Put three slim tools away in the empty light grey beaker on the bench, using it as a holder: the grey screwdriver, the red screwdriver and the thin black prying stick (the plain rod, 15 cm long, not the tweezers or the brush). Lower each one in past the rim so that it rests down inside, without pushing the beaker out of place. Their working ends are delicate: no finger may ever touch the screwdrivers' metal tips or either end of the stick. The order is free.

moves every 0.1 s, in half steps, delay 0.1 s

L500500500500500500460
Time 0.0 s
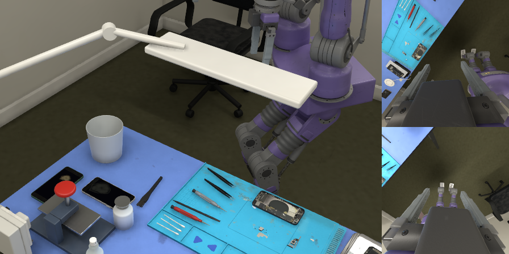C538 R506646610500600500479500598080e580607676 L550656526500600500479500598080e616601606

L494506495500502500460
L484518485500506497460
L471534472496510495460
L456548458496514492460
L447558451496518492469
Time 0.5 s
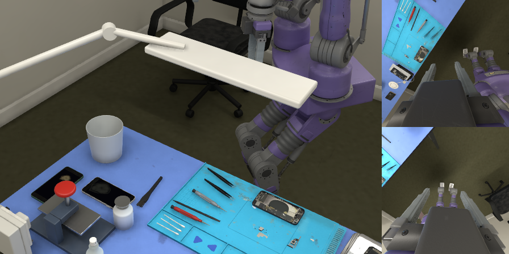C538 R506646610500600500479500598080e580607676 L546661522503600499484502599042e613602603

L445564447495518491500
L443564446495518491500
L443564446495520491500
L441564446495520491500
L441564446495520491500
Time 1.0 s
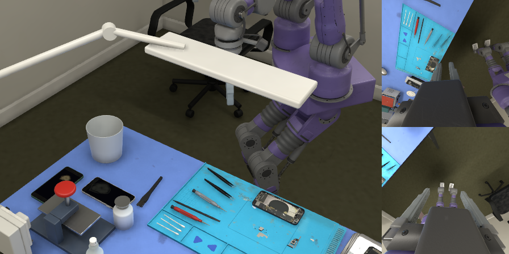C538 R506646610500600500479500598080e580607676 L529681506512599493505507600018e594610584

L443564446496520492500
L443564446496520492500
L443564446495520491500
L443566446495520491500
L446568445495520491500
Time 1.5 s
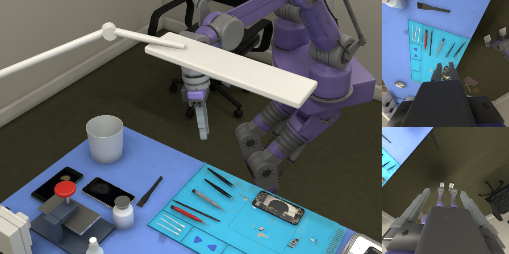C538 R506646610500600500479500598080e580607676 L513699491519597486524509597018e578626569

L450572443495520491500
L456574446495520491500
L462578448493520489500
L473580451493520489500
L484582455495520491500
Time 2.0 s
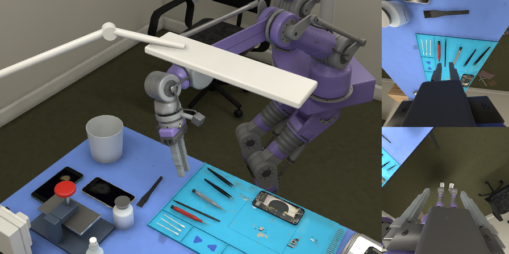C538 R506646610500600500479500598080e580607676 L502720476525594477543510590018e565651558

L496570466496518492500
L504550478496512495500
L506528489498506499500
L504510495
hold
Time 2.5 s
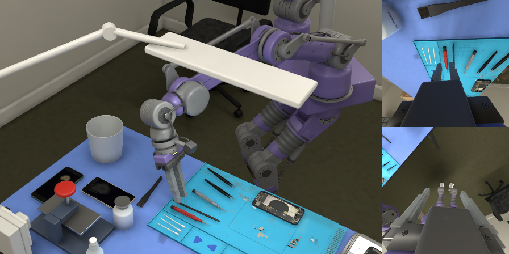C538 R506646610500600500479500598080e580607676 L502732470527592472552510585018e563659555

hold
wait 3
L505514496
L511530493
L513538490
L513538490
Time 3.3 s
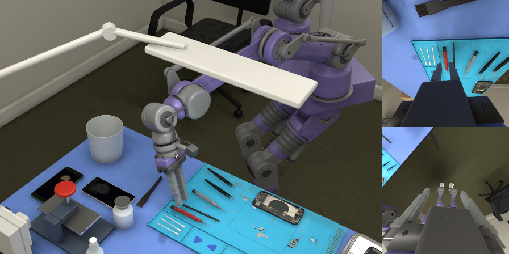C538 R506646610500600500479500598080e580607676 L503736469526592472552510585018e563660555

L510532490
L508524493
L502512497
hold
L500500500
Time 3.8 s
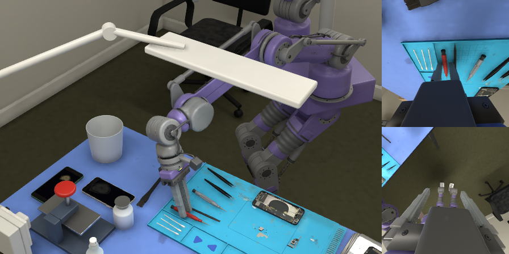C538 R506646610500600500479500598080e580607676 L505743467526592472552510585018e564661553

hold
L500500500500500500482
hold
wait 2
L500496500
L500480500
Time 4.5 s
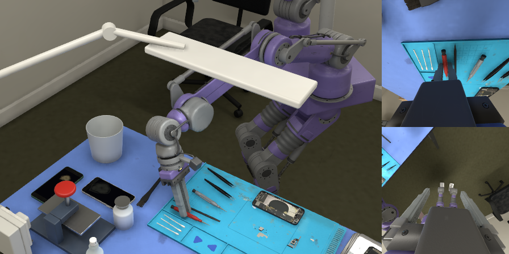C538 R506646610500600500479500598080e580607676 L505743467526592472552510585011e564661553

L499460502502498501500
L489436511504496508500
L476420524506496512500
L458420541509494517500
L444426555512492524500
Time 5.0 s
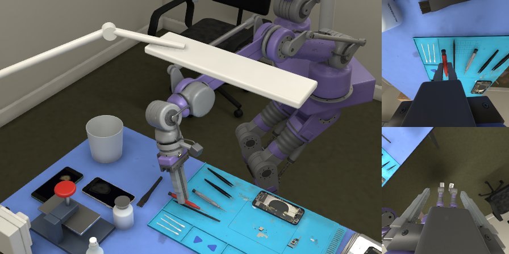C538 R506646610500600500479500598080e580607676 L502727471521595476549511586011e565654556

L436432562513492525500
L431436566515490527500
L430442567513490528500
L426446569513490528500
L423452572515490527500
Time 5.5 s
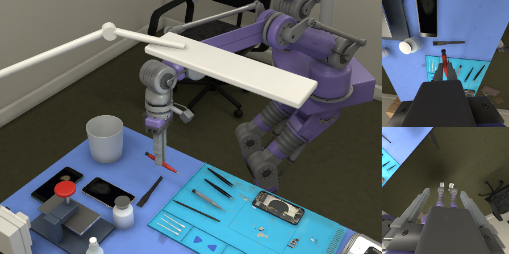C538 R506646610500600500479500598080e580607676 L483709489498599489538511592011e565647561

L422460574516490528500
L420468577515490529500
L419474578513490528500
L419482578513492528500
L417490577513492528500
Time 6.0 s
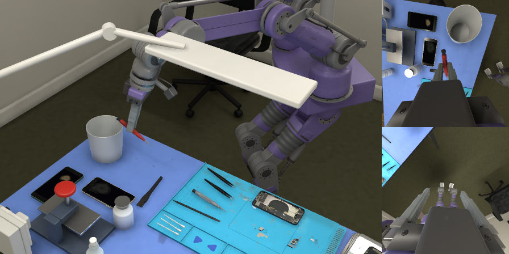C538 R506646610500600500479500598080e580607676 L461700510473596501527506596011e564642568

L420494577515490527500
L427496570513492523500
L443498554508494519500
L460498538507496513500
L481498518504498508500
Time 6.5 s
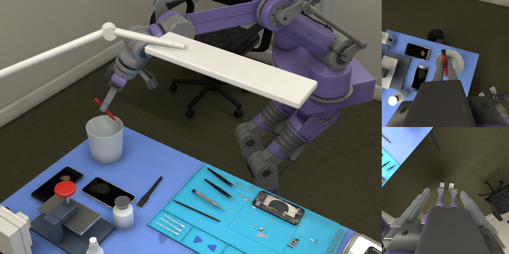C538 R506646610500600500479500598080e580607676 L443698527454588508520501598011e562640573

hold
L500500500
hold
hold
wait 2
L500520500
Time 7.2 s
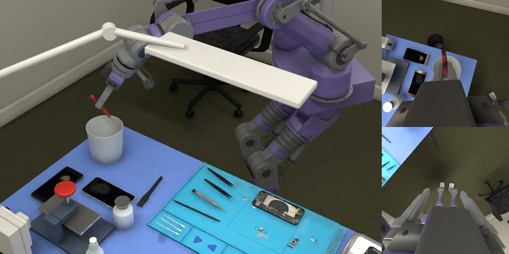C538 R506646610500600500479500598080e580607676 L441698529451587509519500598011e562639574

L500542500
L500564500
L500580500
L500584500
L502580501
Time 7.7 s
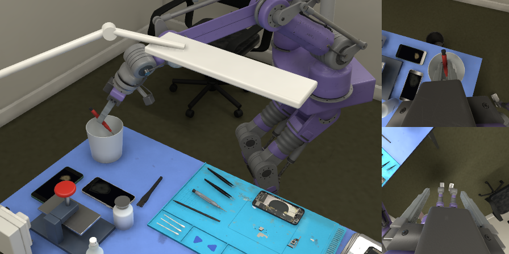C538 R506646610500600500479500598080e580607676 L441714529451586509519500598011e562641574

L502562501
L501542498
L501530498
L500524500
L500514500
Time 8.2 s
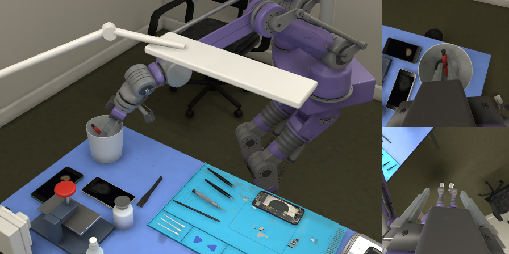C538 R506646610500600500479500598080e580607676 L441728529451587509519500598011e559646572

hold
L500500500
hold
L500500500500500500510
L500500500500500500507
hold
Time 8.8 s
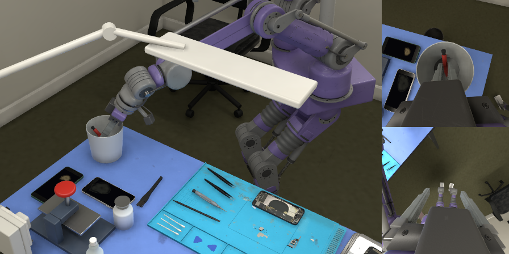C538 R506646610500600500479500598080e580607676 L441729529451587509519500598019e559646572

hold
L500496500
L500482500
L500462500
L503436500
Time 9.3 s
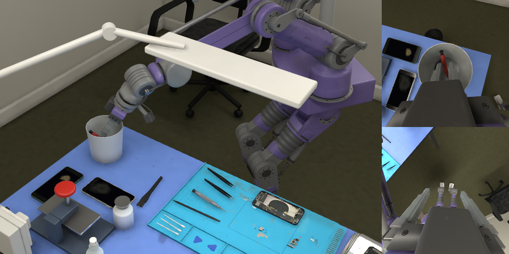C538 R506646610500600500479500598080e580607676 L441725529451587509519500598018e560644573

L508418496500502497500
L535428481494506488500
L563452465489510479500
L578478455488514473500
L585498450488514470500
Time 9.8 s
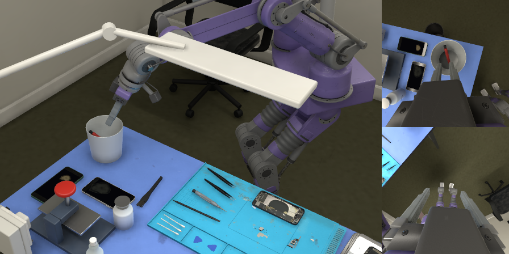C538 R506646610500600500479500598080e580607676 L453709523464593506526503596018e564639572

L585510450485514471500
L585514450483516469500
L585518452485516468500
L582522453486514469500
L581526452486514469500
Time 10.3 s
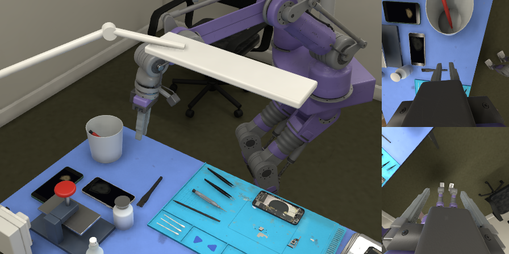C538 R506646610500600500479500598080e580607676 L474713511490599497540507591018e566637570

L581528452485516468500
L580532453483516469500
L578534455485514471500
L577538453486514469500
L577542453486514469500
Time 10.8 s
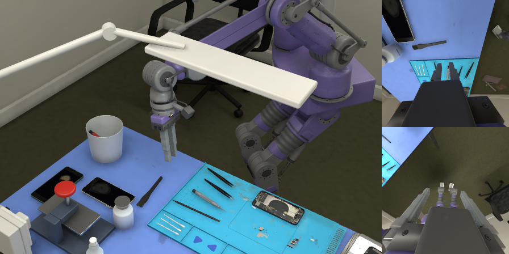C538 R506646610500600500479500598080e580607676 L496721497517597483554506584018e568637569

L572542457485514471500
L566538460487514472500
L550530468490510477500
L534520479494506485500
L517510491496504492500
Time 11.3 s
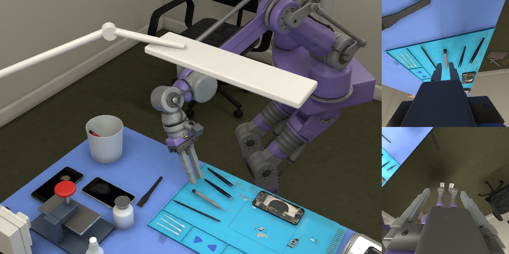C538 R506646610500600500479500598080e580607676 L513731487536588469564500577018e567640566

hold
hold
hold
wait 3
L505516494500500500504
L513530487
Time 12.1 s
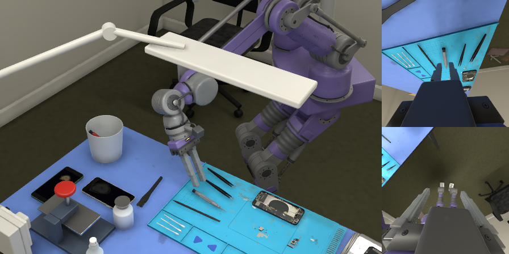C538 R506646610500600500479500598080e580607676 L515732486538587467565500576018e567640566

L517536485
L517536485
L513532490
L509524492
hold
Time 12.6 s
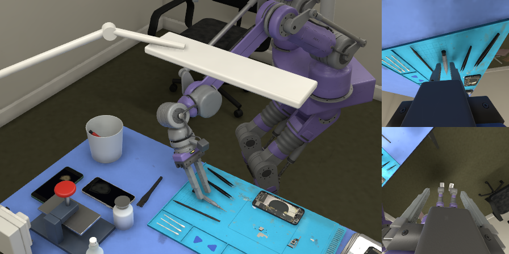C538 R506646610500600500479500598080e580607676 L518741483538587467565500576022e566643563

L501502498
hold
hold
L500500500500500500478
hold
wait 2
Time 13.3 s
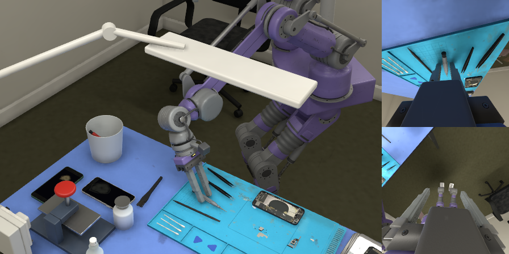C538 R506646610500600500479500598080e580607676 L519743482538587467565500576018e566644562

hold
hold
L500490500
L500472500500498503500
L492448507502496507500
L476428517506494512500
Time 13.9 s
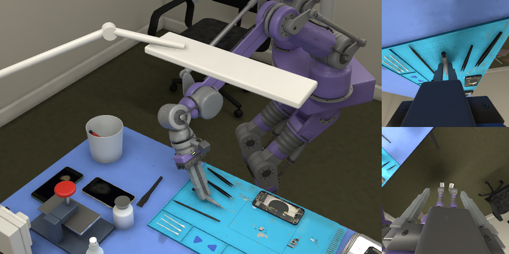C538 R506646610500600500479500598080e580607676 L519740482538587468565500576011e567643563

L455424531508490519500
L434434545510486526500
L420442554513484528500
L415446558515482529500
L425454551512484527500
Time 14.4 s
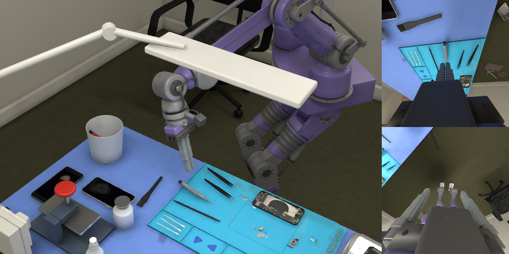C538 R506646610500600500479500598080e580607676 L503720493521596481554505584000e569635568

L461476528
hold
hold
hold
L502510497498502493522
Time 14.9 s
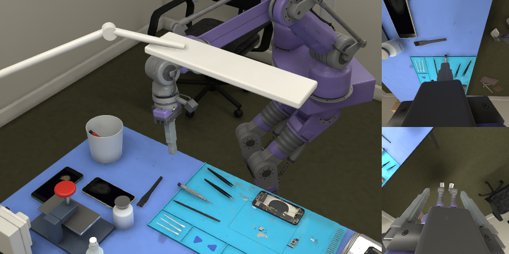C538 R506646610500600500479500598080e580607676 L495715499513598485549507587000e569634569

L505522494494502488500
L513538487492504481500
L522550482490506474500
L527552478489508471500
L527550478489508471500
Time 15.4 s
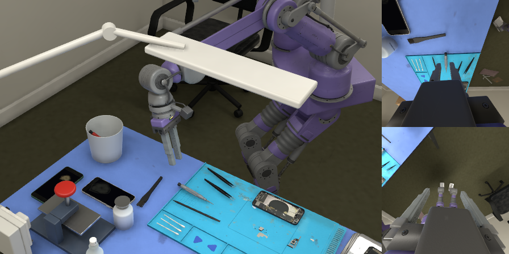C538 R506646610500600500479500598080e580607676 L498723496526594479553504585022e565641568

L522540484492506478500
L516528489494504485500
L509514495
L504504498500500497500
hold
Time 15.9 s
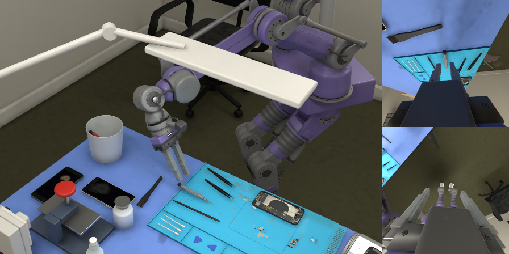C538 R506646610500600500479500598080e580607676 L503732492540587471557500582022e561649566

hold
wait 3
L508514493
L517528488
L522536484
L521536483
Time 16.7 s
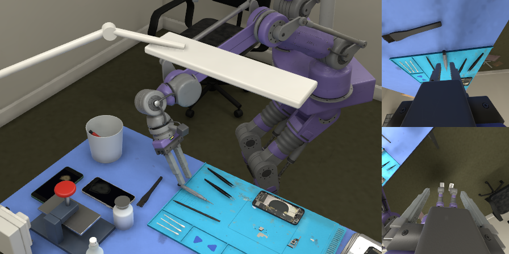C538 R506646610500600500479500598080e580607676 L506736490541587472557500582022e561650565

L515530487
L512524491
hold
L501504498
hold
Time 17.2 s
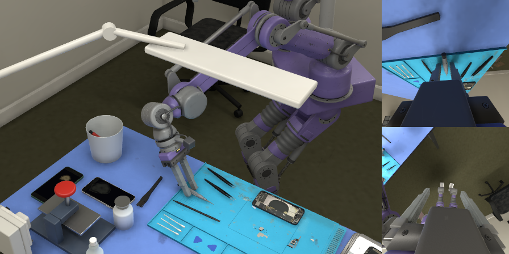C538 R506646610500600500479500598080e580607676 L509743488541587472557500582022e561651563

hold
L500500500500500500478
hold
hold
hold
L500496500
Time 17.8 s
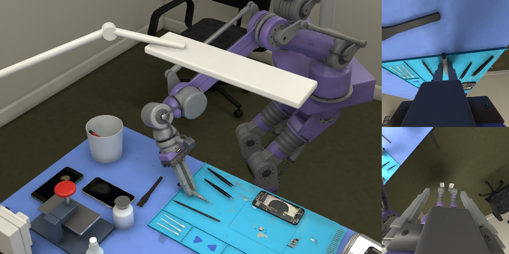C538 R506646610500600500479500598080e580607676 L509743488541587472557500582011e561651563

L499482502
L498464503500498503500
L491440508501494508500
L479422514502490514500
L462422526504486521500
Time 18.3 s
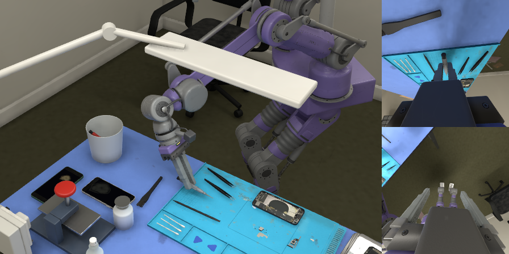C538 R506646610500600500479500598080e580607676 L508732489538589473554502584011e564645565

L447430535508482526500
L440436542508480529500
L437440542507480531500
L437444542505480529500
L434448542508480529500
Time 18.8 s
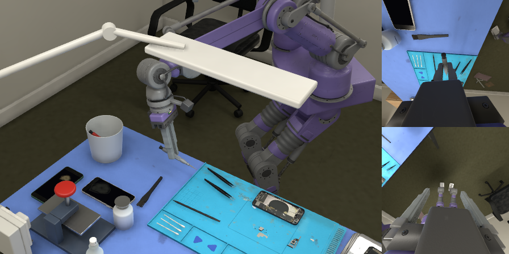C538 R506646610500600500479500598080e580607676 L494715498520596483539508592011e566639568

L433454544508480529500
L430460544507480531500
L429466546507480531500
L428470547508480529500
L425476548508480529500
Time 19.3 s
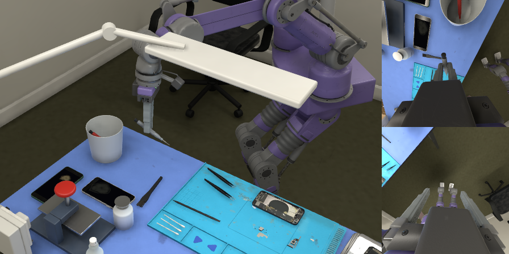C538 R506646610500600500479500598080e580607676 L473702512493599492516509598011e566636572

L422480548507480531500
L421484550505480529500
L419490551505480529500
L421494550506482528500
L429496546508484526500
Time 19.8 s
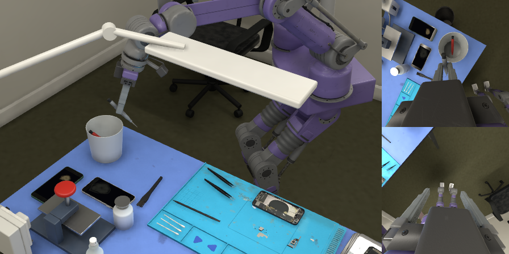C538 R506646610500600500479500598080e580607676 L451698525468594494495505600011e564635577

L445498535506486522500
L462498523503490515500
L480498512
hold
hold
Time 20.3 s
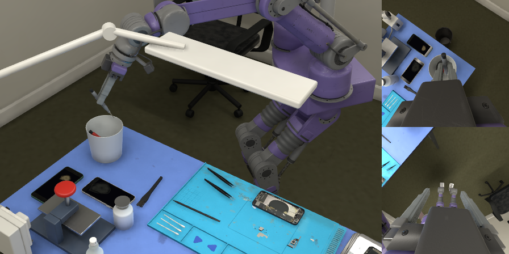C538 R506646610500600500479500598080e580607676 L440697532456589493485500599011e563636580

hold
hold
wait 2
L501520498
L503542500
L503564500
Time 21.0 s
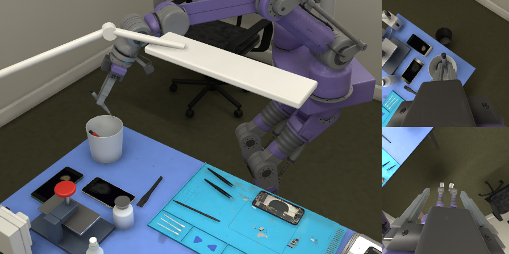C538 R506646610500600500479500598080e580607676 L441700532456589493485500599011e563636579

L503580500
L503584500500500500500
L503580500
L501562498
L501542498
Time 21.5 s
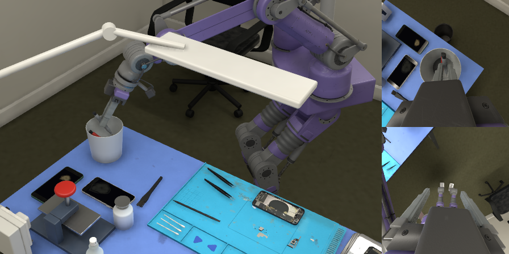C538 R506646610500600500479500598080e580607676 L441721532455589493485500599011e560639578

L503530500
L503524500
L500514500
hold
hold
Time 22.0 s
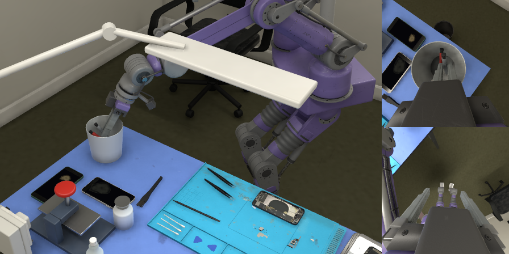C538 R506646610500600500479500598080e580607676 L441728532455589493485500599011e559641578

L500502500500500500511
hold
hold
hold
hold
hold
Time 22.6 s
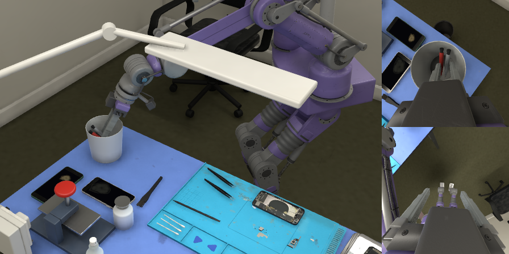C538 R506646610500600500479500598080e580607676 L441728532456589493485500599022e559641578

L500488500
L499470502
L500446500
L502420497
L522422479499506492500
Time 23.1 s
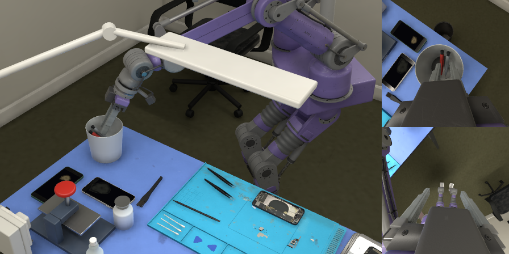C538 R506646610500600500479500598080e580607676 L441719532456589493485500599022e561638579

L551448454495514481500
L573476435495520474500
L582496427495522471500
L583510426495522471500
L582516427493522469500
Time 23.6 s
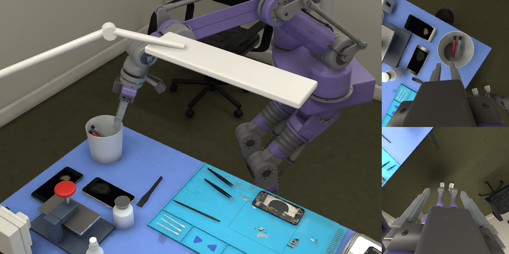C538 R506646610500600500479500598080e580607676 L456709519472596495499505600022e564638574

L584520428493522469500
L582524427493522469500
L581530429495522468500
L580534430495522468500
L577540431493522469500
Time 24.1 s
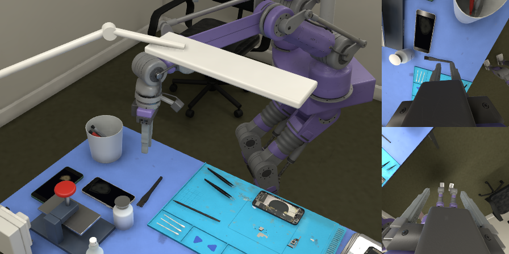C538 R506646610500600500479500598080e580607676 L479715499499600493523507597022e564646565

L577544431493522469500
L576546432493520469500
L573546435495520471500
L560540446495518474500
L544530460495514481500
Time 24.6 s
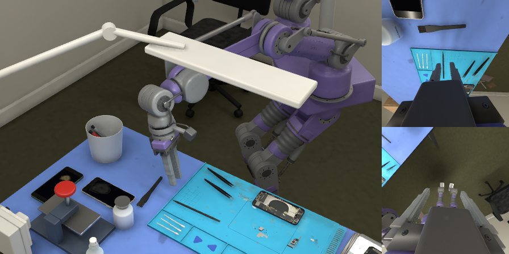C538 R506646610500600500479500598080e580607676 L502729479527595485545502589022e563658556

L526518477496508489500
L510506490
hold
hold
hold
hold
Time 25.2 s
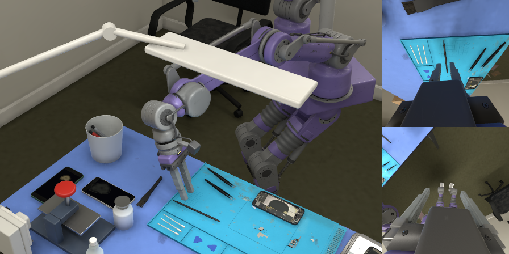C538 R506646610500600500479500598080e580607676 L506732474532593481550500587022e563659555

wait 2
L505516496500500500496
L512532494
L515540491
L513540493
L512534494
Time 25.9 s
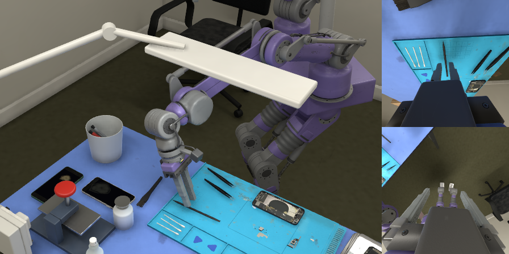C538 R506646610500600500479500598080e580607676 L509740473532593481550500587018e564660554

L509524495
hold
hold
L500500500
hold
L500500500500500500482
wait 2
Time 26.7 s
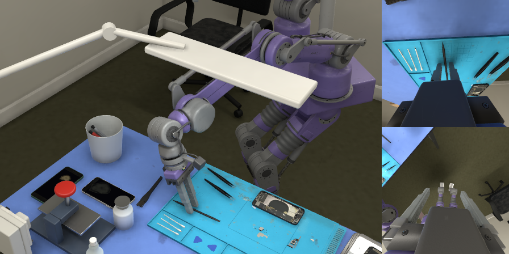C538 R506646610500600500479500598080e580607676 L510743472532593481550500587018e564661553

hold
hold
hold
L500498500
L500482500502498501500
L498460503
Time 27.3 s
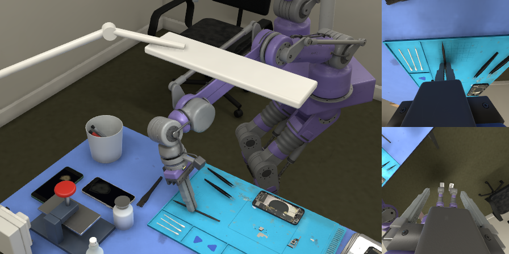C538 R506646610500600500479500598080e580607676 L510741472532593482549500587005e564660553

L487436510504498508500
L474418520505494516500
L456416534506492522500
L440422547509490527500
L431428553509488530500
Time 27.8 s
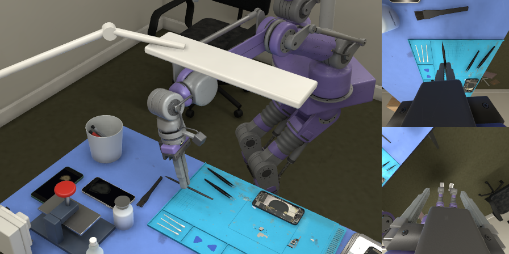C538 R506646610500600500479500598080e580607676 L503723478520597487545503589005e566652556

L427430555511488531500
L425436558511488531500
L422442561511488531500
L418448563511488534500
L414454565511488534500
